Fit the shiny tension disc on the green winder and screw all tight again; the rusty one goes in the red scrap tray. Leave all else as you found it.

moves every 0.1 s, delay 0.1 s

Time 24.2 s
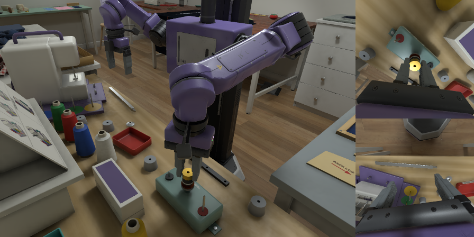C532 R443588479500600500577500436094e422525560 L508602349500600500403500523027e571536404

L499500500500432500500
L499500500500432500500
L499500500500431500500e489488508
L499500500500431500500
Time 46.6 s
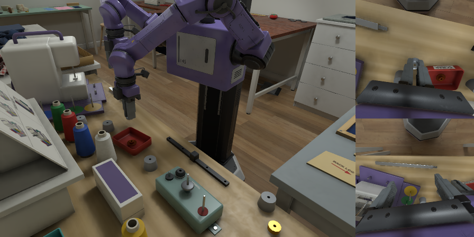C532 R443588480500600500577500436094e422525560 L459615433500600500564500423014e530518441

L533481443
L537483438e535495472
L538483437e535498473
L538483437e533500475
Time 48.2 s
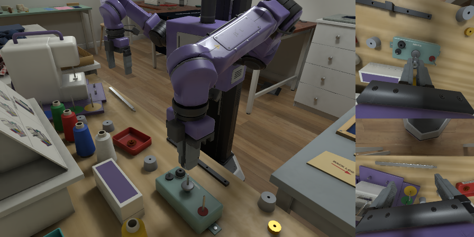C532 R443588479500600500577500436094e422525561 L508595350500600501564500423014e563525411

hold
L500501500
hold
hold
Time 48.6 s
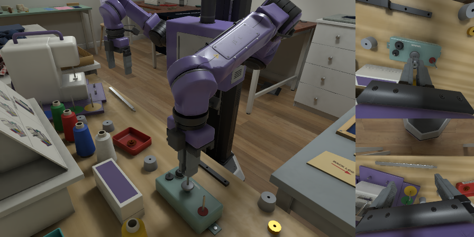C532 R443588479500600500577500436094e423525560 L508599349500600500564500423014e563527410

L500501500
L500502500
L500504500
L500505500
L500506501
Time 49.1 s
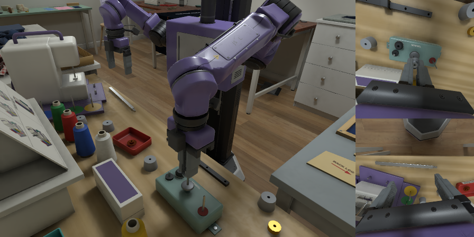C532 R443588479500600500577500436094e423525560 L508600349500600500564500423014e563527410

L500506501
hold
hold
L500500500
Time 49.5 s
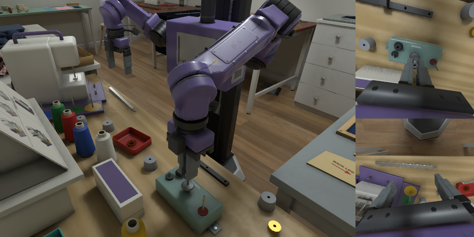C532 R443588479500600500577500436094e423525560 L508602349500600500564500423014e563527409

hold
hold
L500505500
L500510500
L500514500
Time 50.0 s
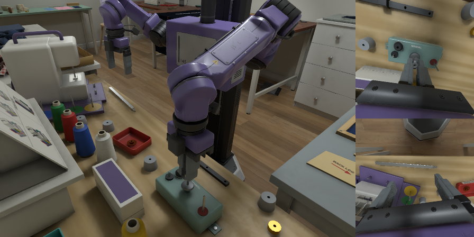C532 R443588479500600500577500436094e423525560 L508603349500600500564500423014e563527409

L500515500
L500512500
L500508500
L500504500
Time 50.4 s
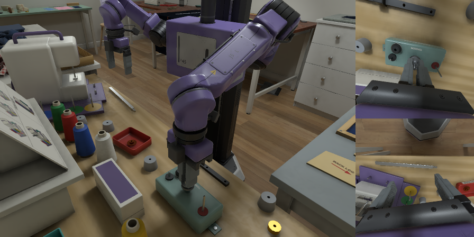C532 R443588479500600500577500436094e423525560 L508608349500600500564500423014e562529408

L500502500500500500516e503502498
hold
hold
hold
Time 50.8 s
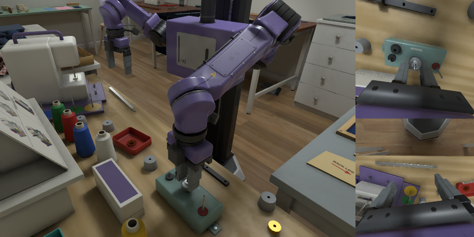C532 R443588479500600500577500436094e422525560 L508609349500600500564500423030e563530408

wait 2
L500485500500500500506
L500472502
L497468510
L494478521
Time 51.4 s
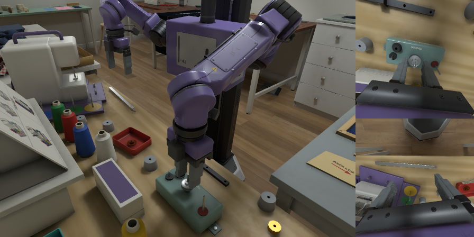C532 R443588479500600500577500436094e422525560 L508604349500600500564500423036e563528409

L490495531
L489510534
L492523526
L496527513
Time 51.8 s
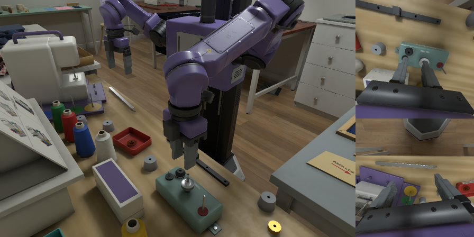C532 R443588479500600500577500436094e422525560 L505600359500600500564500423036e565522413

L499520504
hold
hold
hold
